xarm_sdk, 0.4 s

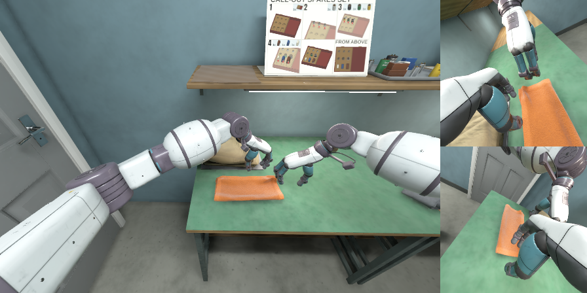R 685 -293 875, 0 -2 -100, 24 97 -1, 52, tips 21 22 153, 30 94 154, 6 94 155. L 769 -167 879, 0 1 -100, -31 95 1, 52, tips 21 -22 153, 30 -94 155, 6 -94 155. Base. Head 0 37. Camera 224 0 1403, 80 0 -60, 0 -100 0
right.set_servo_cartesian([684.9, -292.9, 874.7, -179.2, 0.2, 166.1])
right.set_gripper_position(372)
right.move_thumb(20.8, 21.6, 152.9)
right.move_index(29.8, 93.9, 154.4)
right.move_middle(5.6, 94.2, 154.5)
left.set_servo_cartesian([769.1, -166.5, 879.1, 179.3, -0.1, -162.0])
left.set_gripper_position(372)
left.move_thumb(20.8, -21.5, 153.0)
left.move_index(30.0, -94.1, 154.6)
left.move_middle(5.6, -94.0, 154.7)
base.move(0.0, 0.0, 0.0)
head.move(0.0, 37.1)

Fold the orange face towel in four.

right.set_servo_cartesian([681.3, -277.9, 859.7, -177.5, 0.2, 177.9])
right.set_gripper_position(371)
right.move_thumb(21.0, 21.3, 152.9)
right.move_index(29.8, 93.5, 154.4)
right.move_middle(5.6, 93.5, 154.5)
left.set_servo_cartesian([774.3, -222.6, 863.1, 177.4, 0.1, -174.4])
left.set_gripper_position(371)
left.move_thumb(21.0, -21.2, 153.0)
left.move_index(30.0, -94.2, 154.5)
left.move_middle(5.6, -94.1, 154.6)
